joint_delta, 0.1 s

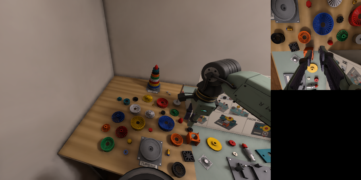R joints 93 109 -72 125 -64 93 -52, 552 -150 118, 0 0 -100, 100 -2 0, 22. Torso joints 604. Base. Camera 238 21 522, 73 18 -65, 24 -97 0

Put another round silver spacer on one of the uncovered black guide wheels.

R475503494492499498500500 B500500500
